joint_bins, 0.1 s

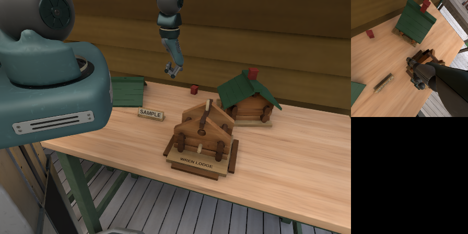R joints -38 30 123 27 72, 350 275 1058, -50 34 -80, 66 -45 -60, 0, tips 64 96 80, 22 50 73, 5 50 76. Torso joints 834. Base. Camera 132 -428 1375, 30 76 -57, 93 -35 2

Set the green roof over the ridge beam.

117 133 123 127 135 0 128 128 128 128 128 128 128 128 128 128 128 128 128
